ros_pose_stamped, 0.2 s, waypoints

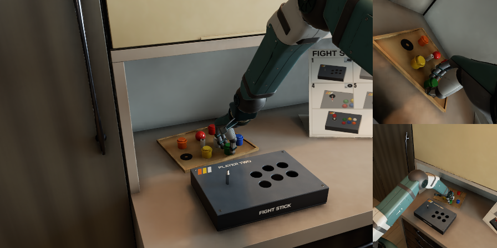R 710 -250 31, 2 -17 -98, 98 -17 5, 25, tips 15 25 125, 24 64 126, 7 67 125. Camera 78 362 519, 73 -53 -42, -60 -80 -4
pose: {position: {x: 0.7102, y: -0.2504, z: 0.0314}, orientation: {x: 0.763, y: 0.641, z: -0.049, w: 0.073}}
gripper: {position: 0.0250}
thumb: {thumb_x: 0.0152, thumb_y: 0.0250, thumb_z: 0.1247}
index: {index_x: 0.0238, index_y: 0.0636, index_z: 0.1255}
middle: {middle_x: 0.0065, middle_y: 0.0665, middle_z: 0.1255}

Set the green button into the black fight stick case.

pose: {position: {x: 0.7102, y: -0.2504, z: 0.0383}, orientation: {x: 0.763, y: 0.641, z: -0.049, w: 0.073}}
gripper: {position: 0.0100}
thumb: {thumb_x: 0.0161, thumb_y: 0.0314, thumb_z: 0.1228}
index: {index_x: 0.0233, index_y: 0.0620, index_z: 0.1249}
middle: {middle_x: 0.0062, middle_y: 0.0639, middle_z: 0.1248}
